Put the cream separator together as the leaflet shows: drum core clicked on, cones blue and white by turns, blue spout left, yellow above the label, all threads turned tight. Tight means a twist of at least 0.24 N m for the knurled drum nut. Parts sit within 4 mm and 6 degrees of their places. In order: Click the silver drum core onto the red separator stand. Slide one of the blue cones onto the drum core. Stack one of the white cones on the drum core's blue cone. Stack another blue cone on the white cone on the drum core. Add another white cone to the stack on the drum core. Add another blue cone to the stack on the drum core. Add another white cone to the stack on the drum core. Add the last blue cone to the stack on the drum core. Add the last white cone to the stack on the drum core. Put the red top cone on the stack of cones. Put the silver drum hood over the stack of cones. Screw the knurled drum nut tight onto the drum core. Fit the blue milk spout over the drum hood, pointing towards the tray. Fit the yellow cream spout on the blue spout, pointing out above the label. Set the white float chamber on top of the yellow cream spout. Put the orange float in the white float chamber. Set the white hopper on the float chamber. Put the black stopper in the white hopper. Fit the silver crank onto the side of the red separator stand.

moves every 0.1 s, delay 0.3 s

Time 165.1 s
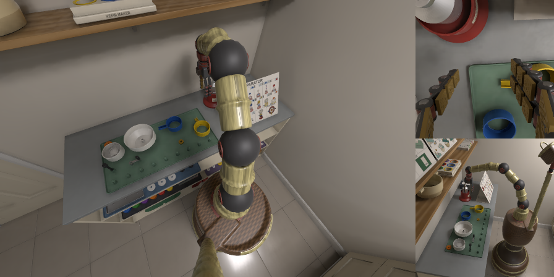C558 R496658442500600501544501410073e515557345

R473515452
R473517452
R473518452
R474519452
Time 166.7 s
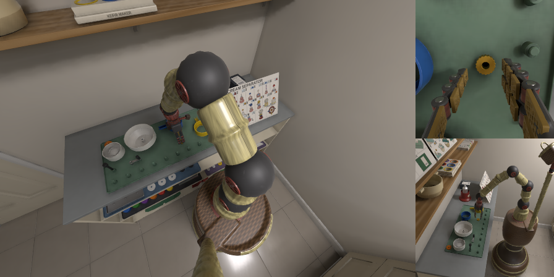C558 R456694374501600501544500410052e500549316

hold
hold
R501499500
R502500500
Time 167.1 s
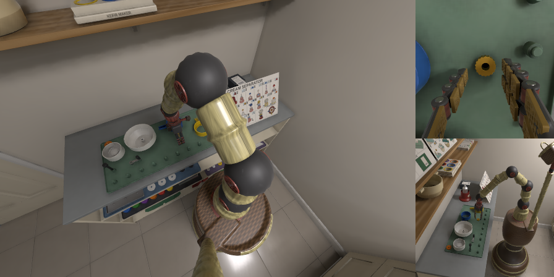C558 R456696374500600500544500410052e499550317

R502500501
R502499501
hold
hold
R502505499
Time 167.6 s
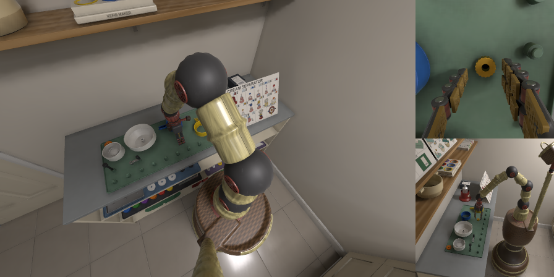C558 R456696374500600500544500410052e499550317

R503512499
R503515499
R502512500
R501507499
R501501499
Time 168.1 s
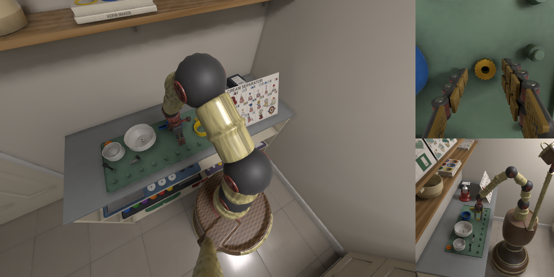C558 R456699374500600500544500410052e498551318

hold
R501498500500500501468
hold
hold
